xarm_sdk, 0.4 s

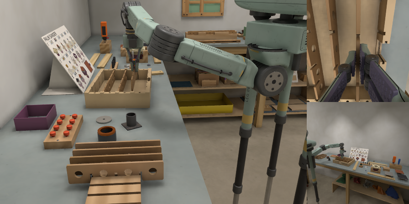R 447 -510 124, -3 -4 -100, -83 55 0, 5. Base. Camera 1038 568 455, -50 -78 -38, -84 54 -1
arm.set_servo_cartesian([447.0, -509.6, 124.4, 179.8, -3.0, -123.5])
arm.set_gripper_position(38)
base.move(0.0, 0.0, 0.0)

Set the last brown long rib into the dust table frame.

arm.set_servo_cartesian([447.1, -509.5, 117.8, 179.8, -2.1, -123.5])
arm.set_gripper_position(0)
base.move(-0.2, 0.0, 0.0)
